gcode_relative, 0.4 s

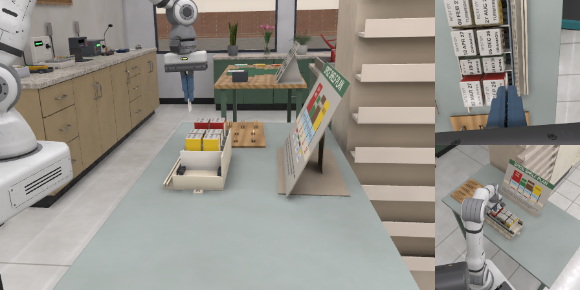R 363 -364 206, 1 -4 -100, -17 99 -4, 1. Base. Camera -710 -741 418, 92 26 -30, 26 -97 -2

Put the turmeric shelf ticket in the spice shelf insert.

G91 G1 X-77.3 Y21.0 Z-28.6 A-0.9 B-0.4 C-0.5 S0.2
